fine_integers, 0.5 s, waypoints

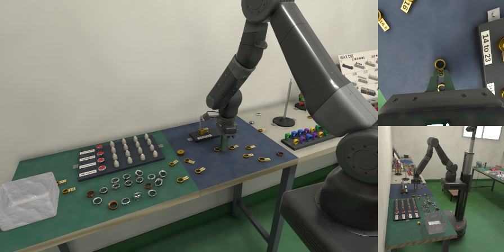R 527 151 815, 1 8 -100, 100 -7 0, 13. Base. Camera -235 500 1358, 86 -23 -47, -27 -96 -3
52705,15055,81461,-22530,-21049,-948,1277,0,0,0

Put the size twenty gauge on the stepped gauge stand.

54651,15408,87541,-22300,-21290,-928,0,-1,23,0
